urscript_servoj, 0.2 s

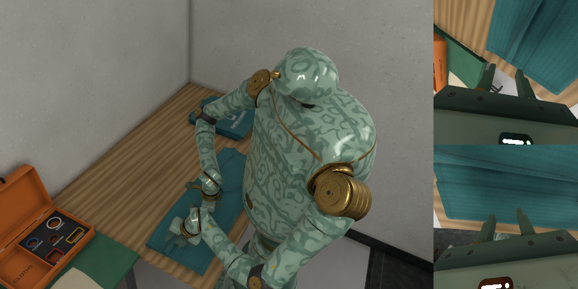R joints 37 37 -88 117 68 -100 -42, 239 -128 100, 0 0 -100, -40 -91 0, 42. L joints 34 12 -75 88 39 -75 -27, 390 -45 99, 37 -28 -89, -75 47 -46, 42. Torso joints 503. Base. Camera 497 663 1203, -24 -71 -66, -96 27 6
servoj([0.6461, 0.6434, -1.5356, 2.0417, 1.1836, -1.7499, -0.7407]) # right
rq_move(157) # right
servoj([0.5893, 0.2046, -1.3140, 1.5403, 0.6802, -1.3171, -0.4659]) # left
rq_move(158) # left
set_torso([0.503])
set_base([0.000, 0.000, 0.0000])

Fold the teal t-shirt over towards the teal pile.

servoj([0.6632, 0.6252, -1.5160, 1.9859, 1.2040, -1.7282, -0.7640]) # right
servoj([0.5580, 0.1872, -1.2799, 1.5358, 0.6850, -1.3902, -0.3644]) # left
set_base([0.000, 0.000, -0.0005])
